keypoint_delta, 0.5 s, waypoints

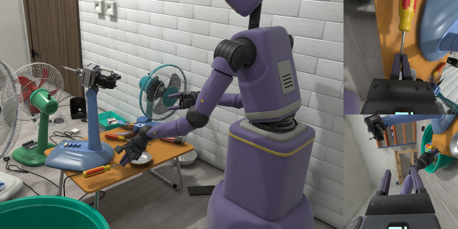R 13 532 1396, -89 0 -45, 0 100 0, 45. L -173 731 1217, -55 82 14, -50 -46 74, 5. Camera 1053, 1 39 92, 100 -3 0

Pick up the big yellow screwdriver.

R469502559500499499500499500 L529441501518503527505498529
